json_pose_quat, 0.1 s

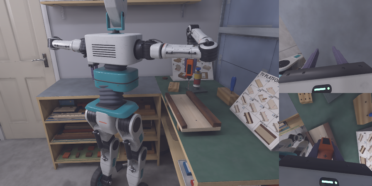R 298 -421 252, -1 0 -100, -2 -100 0, 42. L 296 418 102, 0 0 -100, 96 29 0, 60. Base. Camera -866 -658 542, 82 44 -36, 47 -88 -2
{"right": {"position": [0.298, -0.421, 0.252], "rotation": [0.000, -1.000, 0.008, 0.007], "gripper": 0.042}, "left": {"position": [0.296, 0.418, 0.102], "rotation": [0.001, -0.595, -0.804, -0.001], "gripper": 0.060}, "base": [0.000, 0.000, 0.000]}

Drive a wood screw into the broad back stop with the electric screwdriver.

{"right": {"position": [0.301, -0.418, 0.252], "gripper": 0.032}, "left": {"position": [0.296, 0.419, 0.102]}}
